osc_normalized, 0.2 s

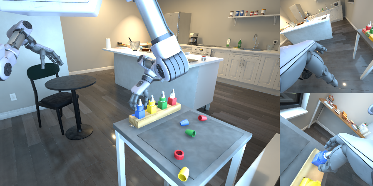R 199 -294 959, 0 0 -100, -47 88 0, 60, tips 15 9 125, 24 84 126, 5 84 125, -11 40 66, -27 38 59. L 460 194 1146, -18 -26 -95, -77 64 -3, 96, tips 15 12 123, 26 -105 124, 5 -106 125, -16 -106 122, -40 -102 103. Base. Camera -582 -147 1347, 92 -17 -37, -18 -98 1

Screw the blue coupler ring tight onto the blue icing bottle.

[0.000, 0.000, 0.000, 0.000, 0.000, 0.000, -0.07, 0.000, 0.019, 0.000, 0.001, -0.013, 0.000, 0.000, -0.024, 0.000, 0.000, 0.000, 0.000, 0.000, 0.000, 0.000, 0.000, 0.000, 0.000, 0.000, 0.000, 0.000, -1.00, 0.000, 0.000, 0.000, 0.000, 0.000, 0.000, 0.000, 0.000, 0.000, 0.000, 0.000, 0.000, 0.000, 0.000, 0.000, 0.000, 0.000, 0.000]
